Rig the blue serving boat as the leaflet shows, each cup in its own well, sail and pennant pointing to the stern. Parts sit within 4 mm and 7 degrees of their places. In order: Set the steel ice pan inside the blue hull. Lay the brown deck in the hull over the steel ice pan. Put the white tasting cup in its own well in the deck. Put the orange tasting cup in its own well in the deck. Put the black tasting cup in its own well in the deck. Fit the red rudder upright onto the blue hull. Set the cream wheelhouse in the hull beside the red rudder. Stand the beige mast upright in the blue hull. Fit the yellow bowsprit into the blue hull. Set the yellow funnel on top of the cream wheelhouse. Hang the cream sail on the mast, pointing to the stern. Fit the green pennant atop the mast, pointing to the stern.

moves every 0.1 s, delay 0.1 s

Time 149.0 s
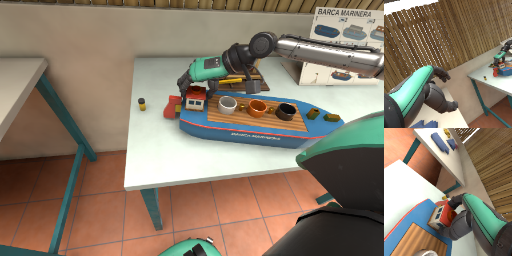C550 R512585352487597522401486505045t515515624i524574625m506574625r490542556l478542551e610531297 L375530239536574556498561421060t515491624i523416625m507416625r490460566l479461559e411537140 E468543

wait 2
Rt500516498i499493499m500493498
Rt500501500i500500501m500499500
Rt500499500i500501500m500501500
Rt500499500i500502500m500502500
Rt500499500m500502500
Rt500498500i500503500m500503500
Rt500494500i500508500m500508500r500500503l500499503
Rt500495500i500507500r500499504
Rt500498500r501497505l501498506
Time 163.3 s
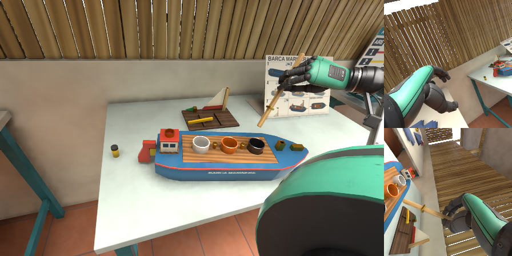C538 R576548367459559570412455486006t515536624i524557626m506557625r490543557l478541552e592587285 L375535219527574561509561421060t515491624i523416625m507416625r490460566l479461559e425541125 E460532

R510501483513503487500
R510501484513504486500t501507498
R511501483513504486500t501508497i499496498
R511501483513504487500t501510497i499495498m500496498r500501499l500500499
R510504484512504487500r500501498
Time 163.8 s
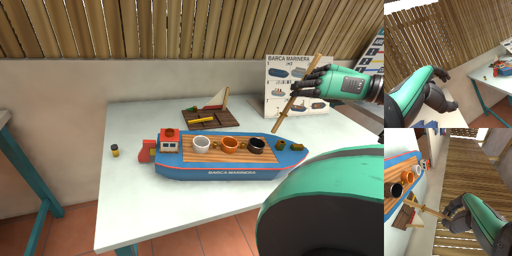C538 R581549360476548584404478485006t516536624i523557626m506557625r490542558l478541553e592591279 L375535218527574561509561421060t515491624i523416625m507416625r490460566l479461559e425541125 E460532

R508508486511503488500t501512497i499494498m500495498
R506512490508502491500t501513496i499493498m500494498
R503515495504501496500
R501513499t500511496m499494497l500501499
Rt500509497i499495498m499495497
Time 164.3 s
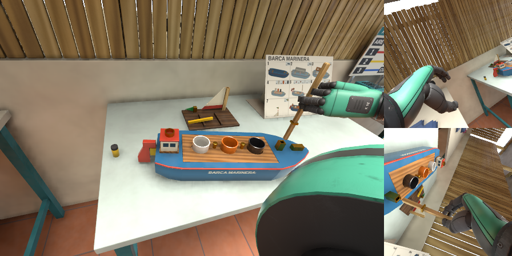C538 R586553354488537592401497488005t516537624i524557626m507557626r490543556l478541552e587596271 L375535218527574561509561421060t515491624i523416625m507416625r490460566l479461559e425541125 E460532

Rt500507498m499496498
Ri499496499m500497499l501500500
hold
hold
R500500500t500507498
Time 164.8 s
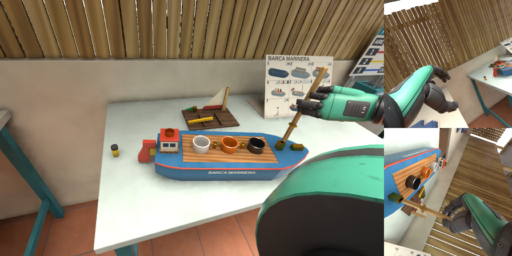C538 R586555354488537592401497488006t515536624i524557626m506557626r490543556l478542551e586597271 L375535218527574561509561421060t515491624i523416625m507416625r490460566l479461559e425541125 E460532

R499502500501499499500t500506498i500497498m500497498r500500501l500499501
R498504500502499498500t500505499i500497499
R498505500r500499502l501499502
R499505500t501507498
R500505500t501508498i499496499l501500500
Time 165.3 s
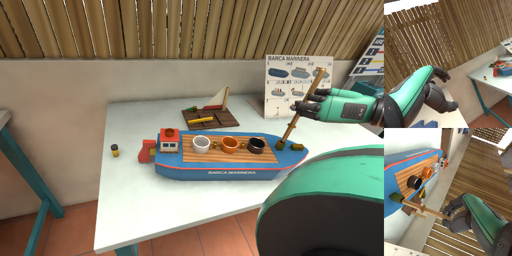C538 R585556354487535593401499487006t515535625i524557626m507557625r490542558l478541552e585598270 L375535218527574561509561421060t515491624i523416625m507416625r490460566l479461559e425541125 E460532

R500506500500499500500t501507498i499497499r500501499
R501507500
R501507500t502506498
R500505500m500498499r500499501l500500501
Rt502505498i500498499
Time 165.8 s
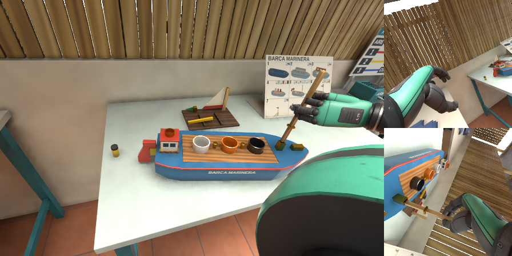C538 R585559354487535593401499486006t514536624i524557626m507557625r490543557l479541552e584599269 L375535218527574561509561421060t515491624i523416625m507416625r490460566l479461559e425541125 E460532

Rt502507498i500497499
Rt503508498m499496499r499500500
Rt503511496i499495498m499495498r499501499l500500499
Rt503512496i498494498r500501498
Rt502511497r500501498l500501498
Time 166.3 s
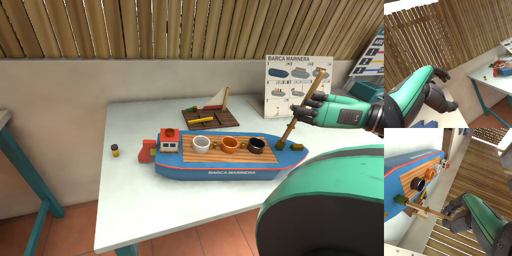C538 R585559354487535593401499486006t515536624i524557626m506557625r490542558l478541553e583599268 L375535218527574561509561421060t515491624i523416625m507416625r490460566l479461559e425541125 E460532

R500499500t502511497m500495498
hold
hold
R501495500t502509497
R501491500i500495498m500496498
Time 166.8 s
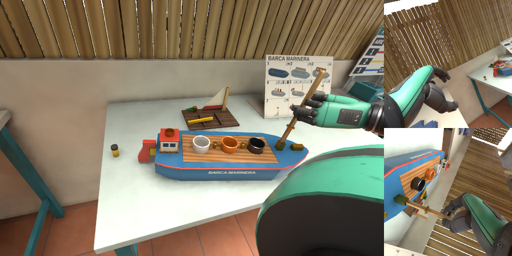C538 R585559354487535593401499486005t515536624i523557626m506557625r490543556l478542551e584599269 L375535218527574561509561421060t515491624i523416625m507416625r490460566l479461559e425541125 E460532

R501492500t501508497
Rt501508498m500497499
hold
Rt501510497m499496498
hold
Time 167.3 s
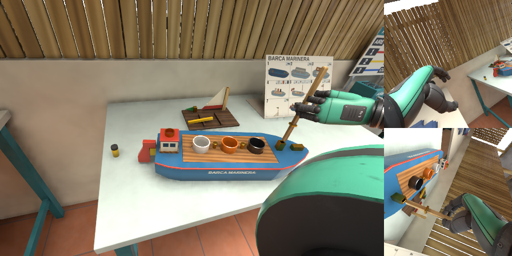C538 R585557354487535593401499486006t515536624i524557625m507557625r490543556l478542551e585598270 L375535218527574561509561421060t515491624i523416625m507416625r490460566l479461559e425541125 E460532

Rt501509497m499496498
hold
hold
R499502501501502500500t502509497
R498504502501504500500
R498505501
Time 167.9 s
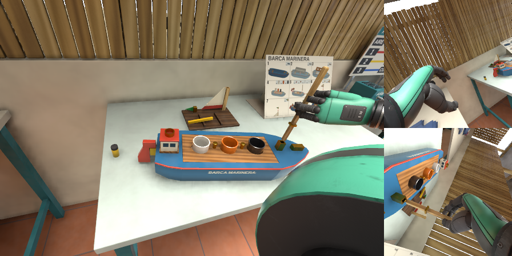C538 R585557354488535593401499487006t515536624i524557625m506557625r490543556l478542551e584598269 L375535218527574561509561421060t515491624i523416625m507416625r490460566l479461559e425541125 E460532

R499506500t501510497i498494498
R500506500
R500506500m500495498
R500506500
R500506500
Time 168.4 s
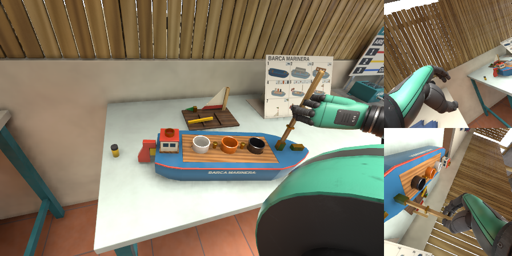C538 R585560354490534593401499490006t515536624i523557625m506557625r490543556l478542551e581600267 L375535218527574561509561421060t515491624i523416625m507416625r490460566l479461559e425541125 E460532

hold
R500501500
hold
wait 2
R500505500
R500511500
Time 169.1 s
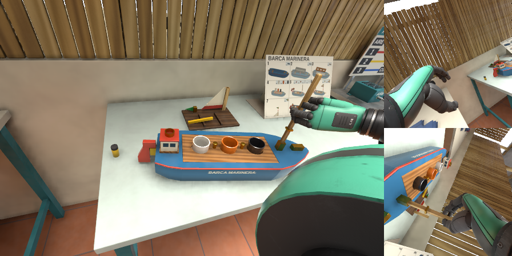C538 R585562355490534593401499489006t515536624i523557625m506557625r490543556l478542551e581600267 L375535218527574561509561421060t515491624i523416625m507416625r490460566l479461559e425541125 E460532

R500513500
R500511500
R500507500
hold
hold
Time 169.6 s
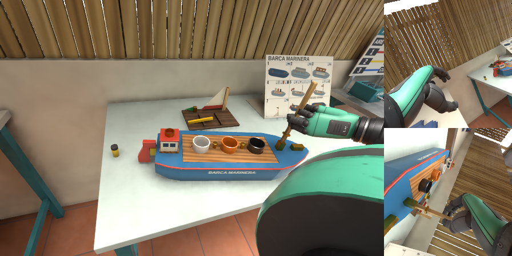C538 R585567355490534593401499490006t515536624i523557625m506557625r490543556l478542551e578602264 L375535218527574561509561421060t515491624i523416625m507416625r490460566l479461559e425541125 E460532

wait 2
Rt501505498i500497499m500498499
Rt501500500i500499500m500499500
Rt500499500i500501500m500501500
Rt500499500i500502500m500502500
Rt500498500i500503500m500503500
Rt500497500i500503500m500503500
Rt500493500i500508500m500508500r500499502l501498502
Rr500497504l501498503
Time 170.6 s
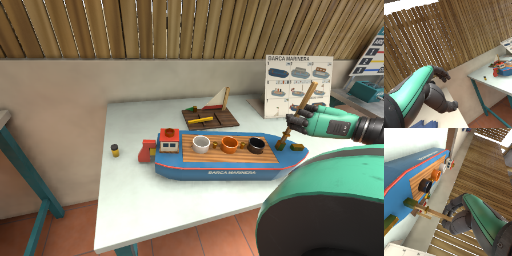C538 R585567355490534593401499490013t515532624i524560625m506561625r490543556l478542551e578602264 L375535218527574561509561421060t515491624i523416625m507416625r490460566l479461559e425541125 E460532

Rt500495500r500498506l501498506
Rr500499504l500499505
Ri500501500l500499503
Rr500500502l500500502
Rr500500502l500500502
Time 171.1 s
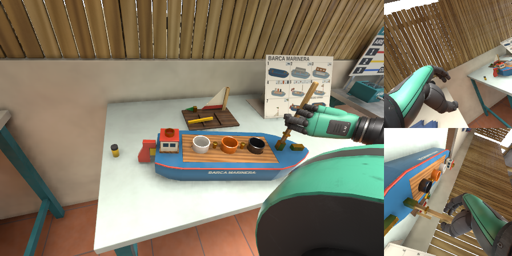C538 R585567355490534593401499490025t515526624i524567625m506567625r490540562l478539557e578602264 L375535218527574561509561421060t515491624i523416625m507416625r490460566l479461559e425541125 E460532

Rr500500502
R501497498r500500502
R501491494r500500502
R501486490l501500501
R501482488
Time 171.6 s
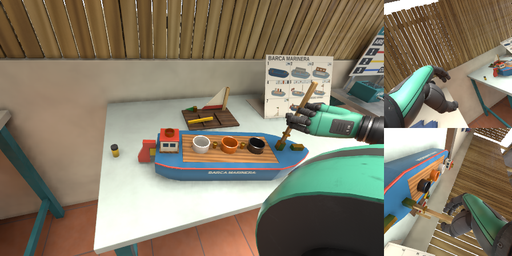C538 R585565353490535593401499490026t515526624i524567625m506567625r490540566l478539559e579602264 L375535218527574561509561421060t515491624i523416625m507416625r490460566l479461559e425541125 E460532

R501482488
R502485490
R501491494
R501496498
R500499500
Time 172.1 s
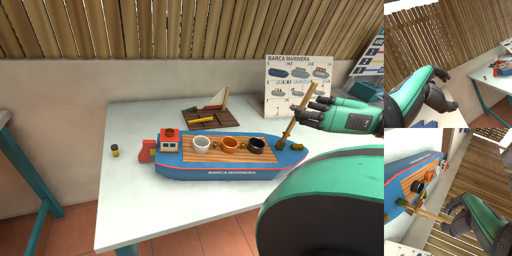C538 R586558348490535593401499489026t515526624i524567625m506567625r490540566l479539560e582600265 L375535218527574561509561421060t515491624i523416625m507416625r490460566l479461559e425541125 E460532

hold
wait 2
R493496494497501502500t500497500i500503500m500503500
R485493487493501505500
R476491483489501507500m500503500
R470492483486502508500
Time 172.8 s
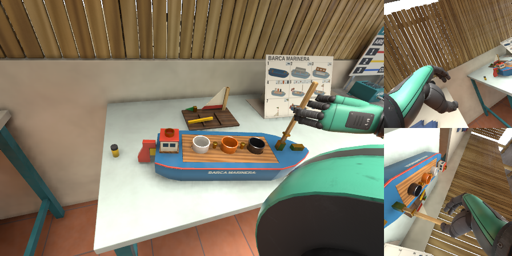C538 R583557346490538592401496491030t515524624i524569625m506569625r490540566l479539560e582600264 L375535218527574561509561421060t515491624i523416625m507416625r490460566l479461559e425541125 E460532

R468494488484503508500
R469498494483503508500
R471502502483504507500
R472505507483505506500
R472507512483506505500
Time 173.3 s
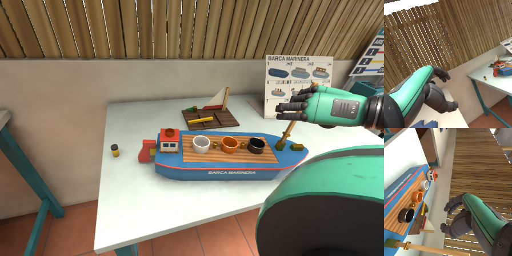C538 R567556341488561578402481499032t515523624i524570625m506570625r490540566l479539560e585598264 L375535218527574561509561421060t515491624i523416625m507416625r490460566l479461559e425541125 E460532

R474509516483506505500
R475511519483506504500
R475512521483507504500
R475513522483507504500
R475513523484507504500
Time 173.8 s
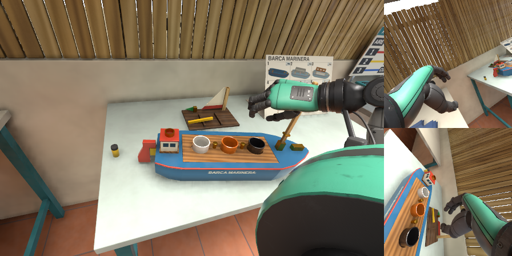C538 R553562348490582556404476517032t515523624i524570625m506570625r490540566l479539560e592592270 L375535218527574561509561421060t515491624i523416625m507416625r490460566l479461559e425541125 E460532

R474514523484508503500
R472515524485510502500
R470515525487512502500
R470516525488513501500
R469516525490515499500
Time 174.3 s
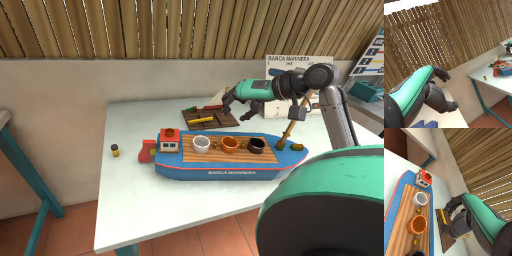C538 R539570359493594532410480539032t515523624i524570625m506570625r490540566l479539560e597584283 L375535218527574561509561421060t515491624i523416625m507416625r490460566l479461559e425541125 E460532

R469516525492516498500
R469515524494517497500
R470515523496518496500
R470515522498518495500
R471515521498517495500
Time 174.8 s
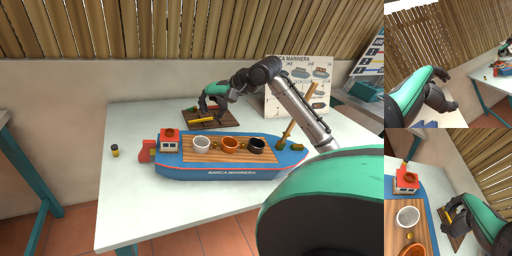C538 R524579371505598517425492566032t515523624i524570625m506570625r490540566l479539560e597571299 L375535218527575561509561421060t515491624i523416625m507416625r490460566l479461559e425541125 E460532

R475513520498516496500e486469532
R479512520499516496500e474494527
R480513522500516496500e460520522
R480515525500516496500e453528519
R483517529501517495500e453521517
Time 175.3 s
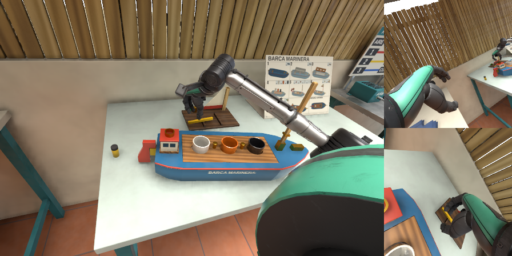C538 R512586381517598510448501585032t515523624i524570625m506570625r490540566l479539560e586564314 L375535219527575561509561421060t515491624i523416625m507416625r490460566l479461559e425541125 E460532

R489519533502518494500
R497519535504517495500
R504519536506515495500
R509516532506512496500
R510512524505508497500
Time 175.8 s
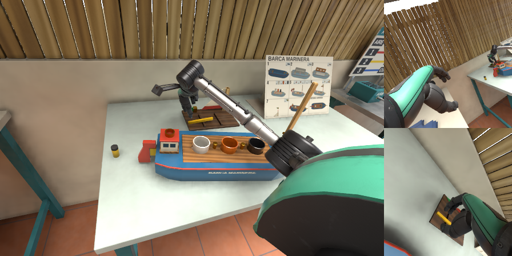C538 R509596398528596506476501597032t515523624i524570625m506570625r490540566l479539560e567571321 L375535219527575561509561421060t515491624i523416625m507416625r490460566l479461559e425541125 E460532

R507507515504505498500
R504503507
hold
hold
hold
